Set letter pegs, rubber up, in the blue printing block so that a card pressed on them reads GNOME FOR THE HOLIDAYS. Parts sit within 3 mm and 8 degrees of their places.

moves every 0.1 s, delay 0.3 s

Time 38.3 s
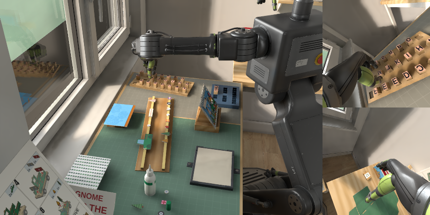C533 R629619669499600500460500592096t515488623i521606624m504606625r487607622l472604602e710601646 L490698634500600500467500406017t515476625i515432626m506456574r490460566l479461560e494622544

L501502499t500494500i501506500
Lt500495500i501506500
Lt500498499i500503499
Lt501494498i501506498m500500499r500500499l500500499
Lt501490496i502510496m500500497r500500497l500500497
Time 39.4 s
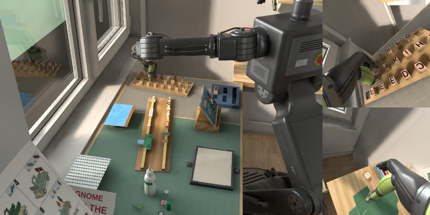C533 R629619669499600500460500592096t515488623i521606624m504606625r487607622l472604602e710601646 L490703634500600500467500406005t515468624i516440625m506456571r490460563l479461557e495624545

L532470484500517500500
L547479477500525500500m500500497r500499497l500500498e498491486
L555486474500529500500
L556489473499530500500m500500497l500499498
L557492472499531500500
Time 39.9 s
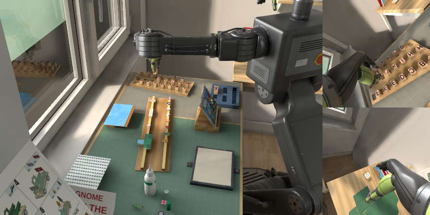C533 R629619669499600500460500592096t515488623i521606624m504606625r487607622l472604602e710601646 L498688630500600500455500411005t515468624i516440625m507456567r490460559l479460554e494619539

L558495471499531499500m500499498r499499499l500499499
L558497471499531499500
L558498472500531499500e500498514
L558500472500531499500t502488496r500498499
L557503472499531500500
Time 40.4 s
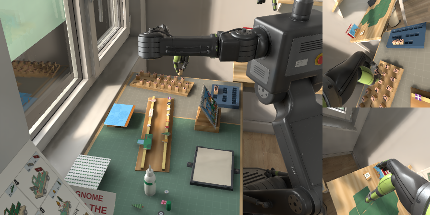C533 R629619669499600500460500592096t515488623i521606624m504606625r487607622l472604602e710602646 L528682616499600500414499449005t515468624i516440625m507455564r490459557l479459552e493617535

L554511474499529500500
L547519477499525499500
L529523485500516499500e505508524
L511522493
L502513498500501500500
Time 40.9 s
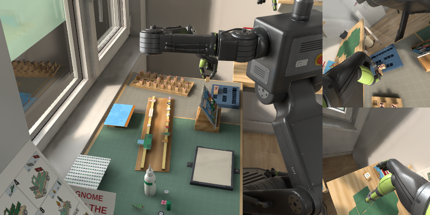C533 R629619669499600500460500592096t515488623i521606624m504606625r487607622l472604602e710602646 L558684601499600500400499504005t516467624i516440625m507455563r490457556l478459551e494618546

hold
hold
L500499500
hold
hold
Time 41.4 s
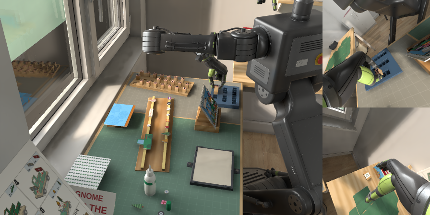C533 R629619669499600500460500592096t515488623i521606624m504606625r487607622l472604602e710601646 L566693598499600500402499519005t516467624i516440625m507455563r490457556l478459551e496622554

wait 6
L499500499
hold
L500499499
hold
hold
L501501499501500500500
L501505499501501500500
L501509498
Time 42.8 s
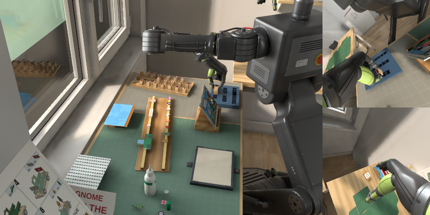C533 R629619669499600500460500592096t515488623i521606624m504606625r487607622l472604602e710602646 L566693598500600500402500518005t516467624i516440625m507455563r490457556l478459551e496622553

L500511499
L500511499
L500511499
L500509499
L500506500
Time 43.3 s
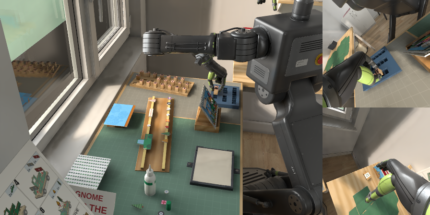C533 R629619669499600500460500592096t515488623i521606624m504606625r487607622l472604602e710602646 L566698598500600501402499519005t516467624i516440625m507455563r490457556l478459551e496623554

hold
L500501499
hold
hold
hold
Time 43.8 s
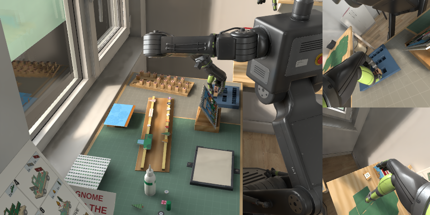C533 R629619669499600500460500592096t515488623i521606624m504606625r487607622l472604602e710602646 L566701598500600501402499519005t516467624i516440625m507455563r490457556l478459551e497626555

L500500499t501494499i501506499
Lt500501500i500501500
L500499499t500502500i500498500
L500495499t500504500i500496500
L500486500t500505500i499494500m500500502r500501502l500501502
L498478500500499500500m500502506r500504504l500501504
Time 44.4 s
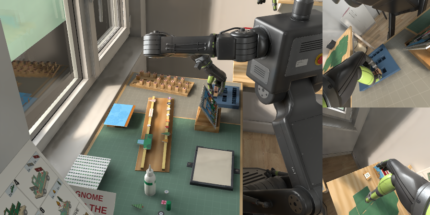C533 R629619669499600500460500592096t515488623i521606624m504606625r487607622l472604602e710602646 L566702597500600501402499519006t515468624i516439626m507455563r490457556l478459551e497626555

L488473503500492500500t500502500m500501504r500501505l500501503
L475473507500485500500t500501500m500501507r500501503l501501505
L463479511500479500500r500500506e494486469
L455486514500474500500m499500505l501501504
L451491516500471500500l500500502
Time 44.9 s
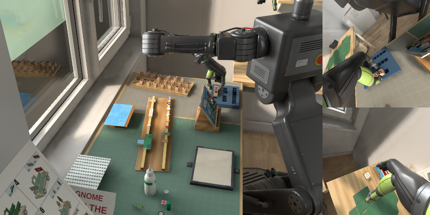C533 R629619669499600500460500592096t515488623i521606624m504606625r487607622l472604602e710602646 L563694598499600501401499514014t515474624i515432626m507456567r490459559l478460554e495622551

L451493516500471500500m500500502r500500502
L451495515500471500500m500500502l500500501
L451496516501471500500t500501500i500500499
L450498516500471500500
L450500516500471500500
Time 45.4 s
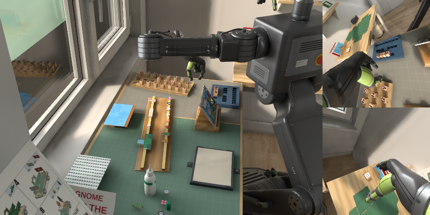C533 R629619669499600500460500592096t515488623i521606624m504606625r487607622l472604602e710602646 L539686606500600500406500466015t515474624i515432626m506456573r490460565l478461559e493618533

L451501516500471501500
L452503515500471501500i500499500
L455511514501473501500e499499504
L462519512501477500500
L478521508501486501500
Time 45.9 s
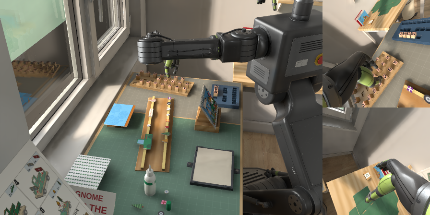C533 R629619669499600500460500592096t515488623i521606624m504606625r487607622l472604602e710602646 L512686615500600500438500422015t515475624i515432625m506456574r490460566l479461560e494618526

L492521503500495501500
L500512500
hold
hold
hold
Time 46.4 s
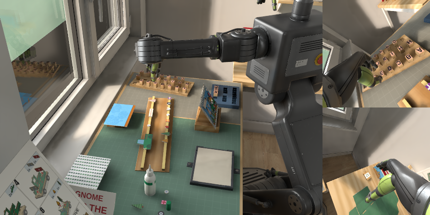C533 R629619669499600500460500592096t515488623i521606624m504606625r487607622l472604602e710602646 L495696620500600500467500405016t515475624i515432625m506456575r490460566l479461560e493620529

hold
hold
L502498500
hold
hold
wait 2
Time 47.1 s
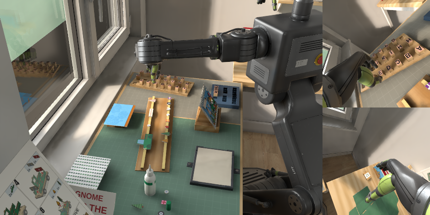C533 R629619669499600500460500592096t515488623i521606624m504606625r487607622l472604602e710602646 L495697620500600500467500406016t515475624i515432625m506456575r490460566l479461560e493620530

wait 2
L500502499500499500500
L500505500
L501509500
L501511499t500495500i500504500
L501509499
L501506500
Lt500496500i500504500
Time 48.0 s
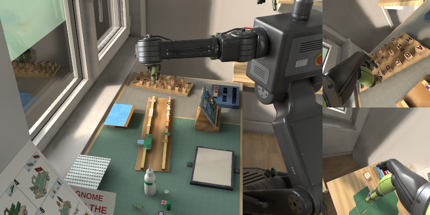C533 R629619669499600500460500592096t515488623i521606624m504606625r487607622l472604602e710602646 L495699620500600500468500405016t515475624i515432625m506456575r490460566l479461560e493621531

Lt500496500i500504500
Lt500496500i500504500
Lt500498500i501504500
Lt500497499i500503499m500500499
Lt500493498i501507498m500500497r500500498l500500498
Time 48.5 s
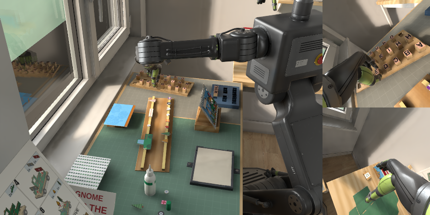C533 R629619669499600500460500592096t515488623i521606624m504606625r487607622l472604602e710602646 L495703620500600500468500405007t515469624i515437625m506456574r490460566l479461560e494622532

L501497499t501488496i501510496r500500497l501500497
L501488499m500500497
L502478499i502511497m500500497r500500497l501499497
L508469497500504500500m500500497r500500497
L516466493500509500500m500500497l500500498
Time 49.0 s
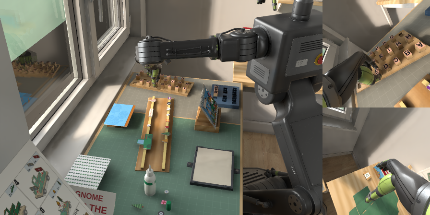C533 R629619669499600500460500592096t515488623i521606624m504606625r487607622l472604602e710602646 L495702620500600500468500405005t515467624i515439625m506456572r490460564l479461558e494622531

L531471487500518500500m500500497r500500497l500500498
L545479482500526500500e500494492
L552487479500530500500m500500497r500499497l500499498e500496497
L554490479499532500500e500498501
L554493479499532500500m500500497r500499498l500499498e499500506
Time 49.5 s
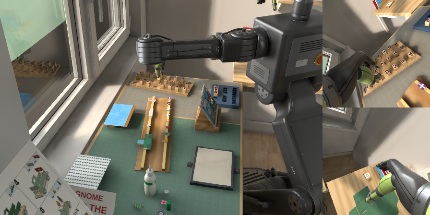C533 R629619669499600500460500592096t515488623i521606624m504606625r487607622l472604602e710602646 L502688617500600500454500411004t515467624i516439625m506456568r490460561l479460555e494618526

L555494478499532499500e499500511
L554495478499531499500m500499498r499499498e499500516
L555495478500532500500e498498520
L555495478500531500500
L553498479499530499500
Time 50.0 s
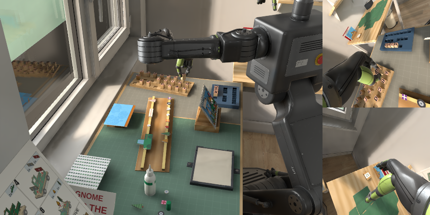C533 R629619669499600500460500592096t515488623i521606624m504606625r487607622l472604602e710602646 L531683606499600500413499451004t515467624i516439625m507456564r490459557l478459552e494617527

L547510481499528499500
L538523484500523500500
L523527490500513500500
L509523496e503508513
L501513498
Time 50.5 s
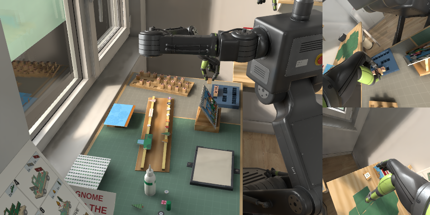C533 R629619669499600500460500592096t515488623i521606624m504606625r487607622l472604602e710602646 L559683595499600500400499507005t515467624i516439625m507455563r490458556l478459551e494618542

L499504499
hold
L500499500
hold
hold
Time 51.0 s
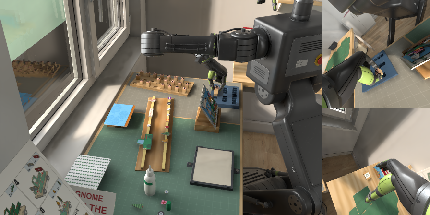C533 R629619669499600500460500592096t515488623i521606624m504606625r487607622l472604602e710602646 L565693593499600500402499518005t515467624i516439625m507455563r490458556l478459551e495622549

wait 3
L500502500500500499500t502489497r500499499l500499499
L499505500499500498500
L499508500
L500511500500500499500
L500512499
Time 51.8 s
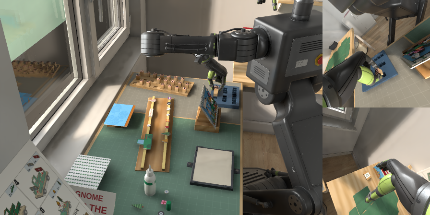C533 R629619669499600500460500592096t515488623i521606624m504606625r487607622l472604602e710602646 L565694593500600500402500518005t515467624i516439625m507455563r490458556l478459551e495622549

L500511499
L500508499
L500506499
L500504499
hold
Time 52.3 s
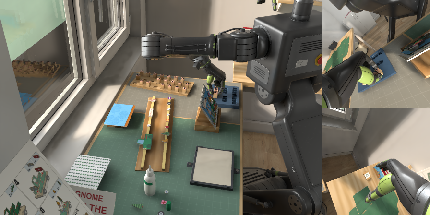C533 R629619669499600500460500592096t515488623i521606624m504606625r487607622l472604602e710602646 L565699593502600499402502518005t516467624i516439625m507455563r490457555l478458550e495625549

hold
hold
hold
hold
L499500499
hold
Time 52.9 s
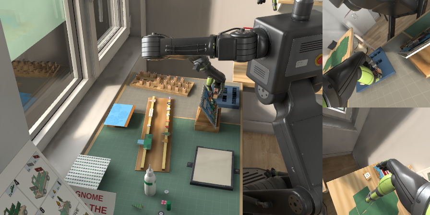C533 R629619669499600500460500592096t515488623i521606624m504606625r487607622l472604602e710602646 L565701593502600499402502518005t516467624i516439625m507455563r490457555l478458550e495626550

hold
Lt501492498i501509497
Lt500497499i500503499
L500499499t500501500i500499500
L500495499t500503500i500497500
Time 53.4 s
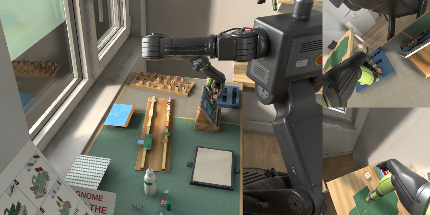C533 R629619669499600500460500592096t515488623i521606624m504606625r487607622l472604602e710602646 L565702593502600499402502518005t516466624i516438625m507455563r490457555l478458550e495626549

L500486499t500505500i500495500
L500475500500499500500i500496500
L498463501500498500500t500504500m500500502r500501502l500501501e497482492
L492458504500496500500m500501506r500502506l501503503
L475470515500487500500t500502500m500502508r500501505l500502504
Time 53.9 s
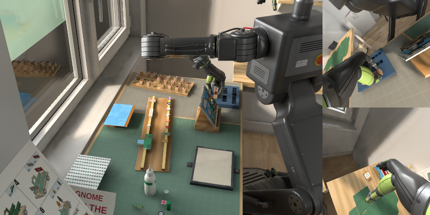C533 R629619669499600500460500592096t515488623i521606624m504606625r487607622l472604602e710602646 L564698593502600499402502518011t515470624i516434625m507455563r490457555l478458550e495625549

L458487525500479500500m500502505r500502505l501502506
L447496529500474500500m500501504r500501505
L445499528500473501500t500501500r500501505l501500504
L445500526500473501500m500500502r500499503e499496487
L445500525500473501500m500500502r500500502l500500502
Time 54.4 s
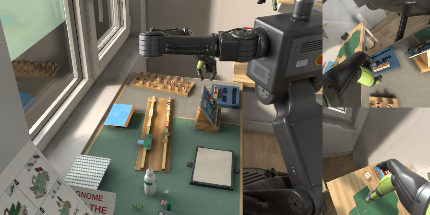C533 R629619669499600500460500592096t515488623i521606624m504606625r487607622l472604602e710602646 L551683601502600500400502494014t515474624i516432626m507457570r490460562l478461556e494618540

L445499523500473501500m500499502r500500501
L443500521500473501500
L443500519501474501500
L442500518501473501500
L442502516500473501500
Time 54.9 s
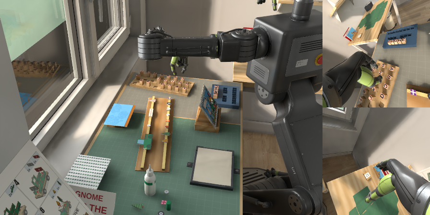C533 R629619669499600500460500592096t515488623i521606624m504606625r487607622l472604602e710602646 L520684615501600500416501445014t515474624i516432626m507457573r490460566l478461559e493618533

L443505514500474501500t500501500i500499500e499499510
L447513512500476501500
L454520510500479501500i499499500
L473524505500487501500
L491522502
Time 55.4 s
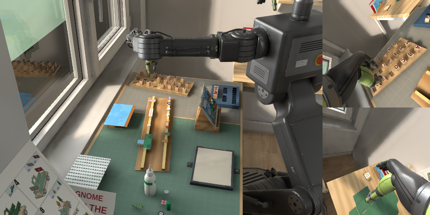C533 R629619669499600500460500592096t515488623i521606624m504606625r487607622l472604602e710602646 L488686624501600500453501412015t515475624i516432626m507457574r490460566l478461560e493618534

L500513500
hold
L502499499500500501500
hold
hold
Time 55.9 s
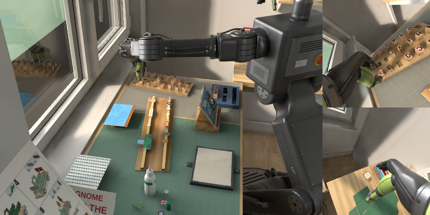C533 R629619669499600500460500592096t515488623i521606624m504606625r487607622l472604602e710602646 L477696626500600500467500405016t515475624i515431626m507456574r490460566l478461560e494622540

hold
hold
L502498500
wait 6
L502502501
L502505501
L501509501
L501511500t500496500i500506500
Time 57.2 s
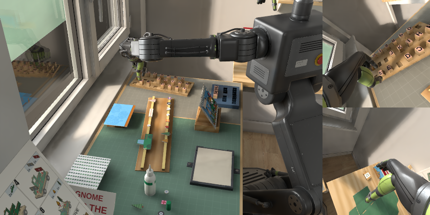C533 R629619669499600500460500592096t515488623i521606624m504606625r487607622l472604602e710602646 L478696626500600500467500405016t515475624i515431626m507456574r490460566l478461560e494622539

L501509499
L501505499t500496500i501506500
L501502500t500496500i501506500
Li501506500
Lt500497500i501506500
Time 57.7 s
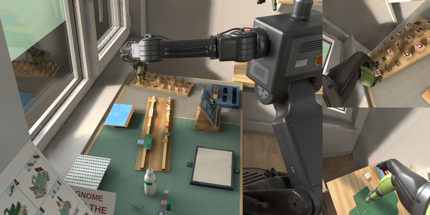C533 R629619669499600500460500592096t515488623i521606624m504606625r487607622l472604602e710602646 L478701626500600500467500405012t515472624i515435626m507456574r490460566l478461560e494625541

Lt500499500i500503499
Lt501494498i501507497m500500499r500500498l501500499
Lt501489497i501511496m500500497r500500497l501500497
Lt501488496
Lt501488497i502511497m500500497r500500497
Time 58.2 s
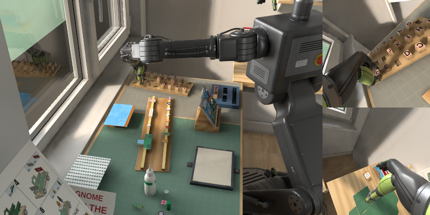C533 R629619669499600500460500592096t515488623i521606624m504606625r487607622l472604602e710602646 L478702626500600500467500405007t515470625i516440626m507456574r490460566l478461560e494625541

L501493499m500500497r500500497l501499497
L501483499m500500497
L504474499500501500500i502512496m500500497r500500497e499487493
L509467499500503500500m500500497r500500497l500500498e499484491
L522467497500508500500e499486489
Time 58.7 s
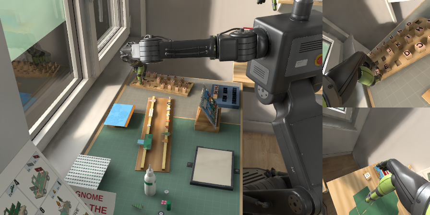C533 R629619669499600500460500592096t515488623i521606624m504606625r487607622l472604602e710602646 L478701626500600500467500405005t515469624i516441626m507456570r490460562l479461556e494625541

L540473494500515500500m500500497r500499497l500500498e499490488
L552480493500520500500e499493493
L558485493499523500500i501511496m500500497l500499499
L559489493500524500500
L560491493500524499500m500499498r499499499l500499499
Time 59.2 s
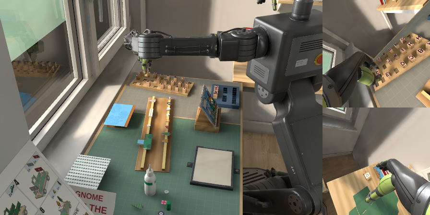C533 R629619669499600500460500592096t515488623i521606624m504606625r487607622l472604602e710601646 L487687625500600501456500410005t515469624i516441626m507456566r490460558l479460553e493618536

L560493492499523499500
L560494492500523500500e500497516
L561496492500524500500r500498499l500499500e501497521
L560497493500524499500e502499526
L561499492500524499500e504501531
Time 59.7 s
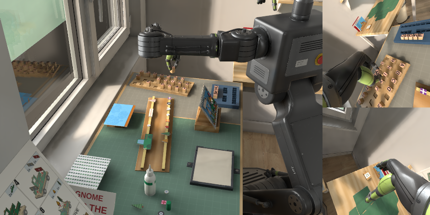C533 R629619669499600500460500592096t515488623i521606624m504606625r487607622l472604602e710602646 L519681621500600500422500438006t515469624i516441626m507455563r490459556l478459551e493617537

L560500492500523500500e507500534
L560502492500524500500e510500540
L559503492500523500500e513502544
L557509492499522500500e517507545
L551518493500520499500e520510544
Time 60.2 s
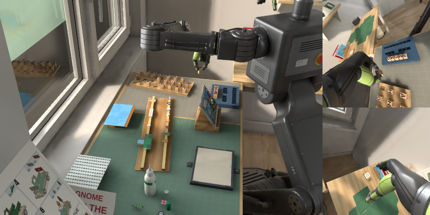C533 R629619669499600500460500592096t515488623i521606624m504606625r487607622l472604602e710601646 L552680618499600500402499479006t515469624i516441626m507455563r490457556l478458551e495616551

L536524495500514499500e516513531
L517524497500507500500e510513517
L505517499
L500508498
hold
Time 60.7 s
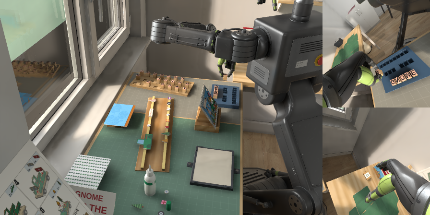C533 R629620669499600500460500592096t515488623i521606624m504606625r487607622l472604602e710602646 L580688614499600500401499516006t515469624i516441626m507455563r490457556l478458551e504620574

hold
hold
hold
hold
L498500499
hold
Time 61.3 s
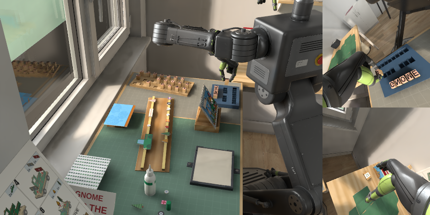C533 R629619669499600500460500592096t515488623i521606624m504606625r487607622l472604602e710602646 L581693614499600500402499518006t515469624i516441626m507455563r490457556l478458551e505622575

hold
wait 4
L500501499500501499500
L500504499
L500508499500501499500
L500512499
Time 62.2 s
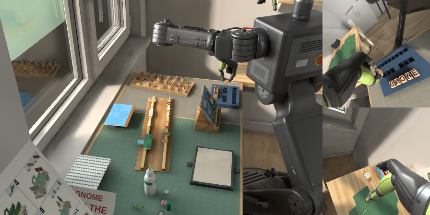C533 R629619669499600500460500592096t515488623i521606624m504606625r487607622l472604602e710602646 L581693614500600500402500518006t515469624i516441626m507455563r490457556l478458551e505622575

L500512499
L500510499
L500508499
L500506499
L500503499
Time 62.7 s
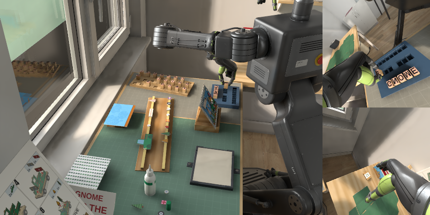C533 R629619669499600500460500592096t515488623i521606624m504606625r487607622l472604602e710602646 L581699614501600500402501519006t515469624i516441626m507455563r490457556l478458551e506626575

L500501499
hold
hold
L501500499t500491498i501508498
Lt500497499i500503499
L500498499t500501500i500499500
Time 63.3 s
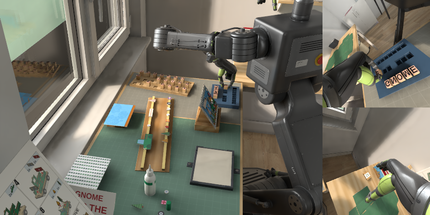C533 R629619669499600500460500592096t515488623i521606624m504606625r487607622l472604602e710602646 L581701614501600500402501519006t515469624i516441626m507455563r490457556l478458551e506628575

L500495499t500503500i500497500
L500487500t500505500i499495500
L497479500500498500500t500506500i499492500m500501505r500502504l501502503
L489475503500491500500t500502500i499494500m500501504r500501504l500501503e491483488
L480475506500484500500m499501508r500502507l500501504
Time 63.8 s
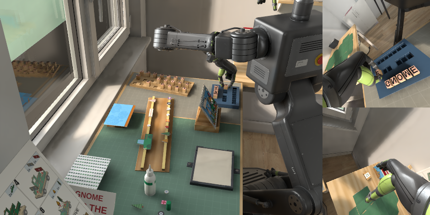C533 R629619669499600500460500592096t515488623i521606624m504606625r487607622l472604602e710602646 L581701614501600500402501519009t515471624i516440626m507455563r490457556l478458551e506627575

L472481509500479500500m499500505l500501502
L468489510500475500500r500500504l501502504
L465493512500472500500m500500502r500500502l501501504
L464495512500471500500m500500502r500500502e489491471
L464496512500472500500m500500502l500500502
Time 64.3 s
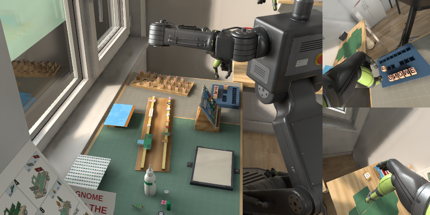C533 R629619669499600500460500592096t515488623i521606624m504606625r487607622l472604602e710601646 L573689617501600500400501498015t515475624i515432626m506457570r490459562l478460555e501620567

L464496513501472501500m500500502r500500502
L465498513500471501500m500500502
L464498513500471500500i500500499
L464500512500471500500
L465502512501472501500e498494489
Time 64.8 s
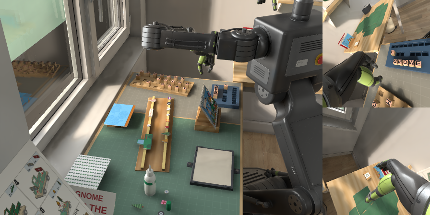C533 R629619669499600500460500592096t515488623i521606624m504606625r487607622l472604602e710602646 L553687624500600500415500447015t515475624i515432626m506457572r490459565l478461559e495617552

L466509512501473501500e499497495
L471515510500476500500e500502500
L483520506500485500500
L493519502500494500500
L499511500500498500500
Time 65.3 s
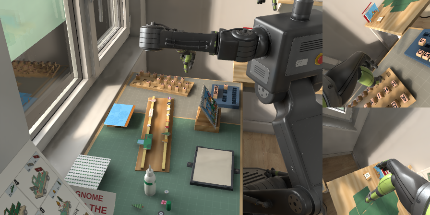C533 R629619669499600500460500592096t515488623i521606624m504606625r487607622l472604602e710601646 L534689631500600501454500411015t515475624i515432625m506457574r490459566l478461560e494615545

hold
hold
hold
hold
hold
